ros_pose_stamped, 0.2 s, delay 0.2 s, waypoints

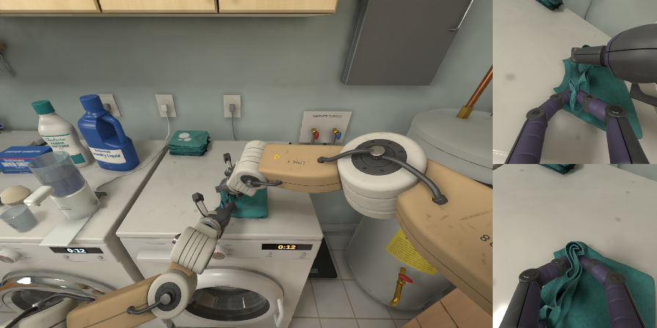R 617 28 37, 68 20 -71, 33 -94 6, 1, tips 0 -10 145, 0 7 145. L 527 44 31, 86 -17 -48, 10 -87 48, 0, tips 0 8 147, 0 -8 148. Base. Head -3 36. Camera 113 -4 492, 81 -4 -58, -5 -100 0
right_pose: {position: {x: 0.6169, y: 0.0281, z: 0.0375}, orientation: {x: -0.909, y: -0.168, z: -0.380, w: 0.037}}
right_gripper: {position: 0.0006}
right_thumb: {thumb_x: 0.0000, thumb_y: -0.0098, thumb_z: 0.1449}
right_index: {index_x: 0.0000, index_y: 0.0074, index_z: 0.1453}
left_pose: {position: {x: 0.5268, y: 0.0438, z: 0.0309}, orientation: {x: 0.844, y: 0.168, z: 0.471, w: 0.192}}
left_gripper: {position: 0.0000}
left_thumb: {thumb_x: 0.0000, thumb_y: 0.0079, thumb_z: 0.1466}
left_index: {index_x: 0.0000, index_y: -0.0084, index_z: 0.1480}
base: {forward: 0.0000, left: 0.0000, turn_left: 0.000}
head: {pan: -0.050, tilt: 0.621}

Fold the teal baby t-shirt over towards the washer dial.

right_pose: {position: {x: 0.6154, y: 0.0333, z: 0.0350}, orientation: {x: -0.910, y: -0.158, z: -0.377, w: 0.063}}
right_gripper: {position: 0.0161}
right_thumb: {thumb_x: 0.0000, thumb_y: -0.0184, thumb_z: 0.1459}
right_index: {index_x: 0.0000, index_y: 0.0174, index_z: 0.1463}
left_pose: {position: {x: 0.5275, y: 0.0488, z: 0.0277}, orientation: {x: 0.861, y: 0.108, z: 0.473, w: 0.153}}
left_gripper: {position: 0.0078}
left_thumb: {thumb_x: 0.0000, thumb_y: 0.0155, thumb_z: 0.1459}
left_index: {index_x: 0.0000, index_y: -0.0145, index_z: 0.1464}
base: {forward: 0.0001, left: 0.0004, turn_left: 0.000}
